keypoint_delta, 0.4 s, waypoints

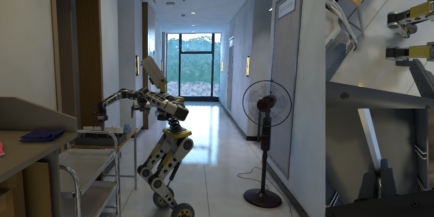R -518 527 2253, 0 100 0, 12 0 99, 6. L -163 339 1858, -17 84 52, 95 1 31, 99. Base. Camera 1312, 0 15 99, 100 0 0

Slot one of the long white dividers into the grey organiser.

R494507498510501507508500495 L500500500
